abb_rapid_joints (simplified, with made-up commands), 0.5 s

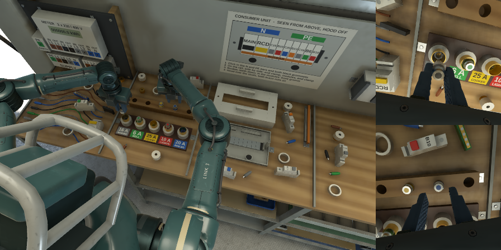R joints 88 3 -96 49 -92 79 -142, 609 -24 104, 12 2 -99, 14 -99 0, 35. L joints 94 36 -102 90 94 -81 53, 506 169 115, 0 0 -100, 0 -100 0, 20. Torso joints 379. Base. Camera 26 -244 943, 49 14 -86, 25 -97 -1
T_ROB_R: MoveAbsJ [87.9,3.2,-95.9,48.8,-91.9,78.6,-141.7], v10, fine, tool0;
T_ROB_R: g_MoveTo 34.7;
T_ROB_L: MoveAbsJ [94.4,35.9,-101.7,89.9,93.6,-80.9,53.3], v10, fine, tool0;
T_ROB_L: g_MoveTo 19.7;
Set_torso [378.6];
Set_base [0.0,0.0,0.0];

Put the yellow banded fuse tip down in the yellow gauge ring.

T_ROB_R: MoveAbsJ [88.0,3.2,-96.0,48.9,-92.0,78.6,-141.4], v10, fine, tool0;
T_ROB_L: MoveAbsJ [93.5,36.0,-101.9,89.8,92.9,-80.0,53.3], v20, fine, tool0;
T_ROB_L: g_MoveTo 0.0;
Set_base [-0.1,0.0,0.0];
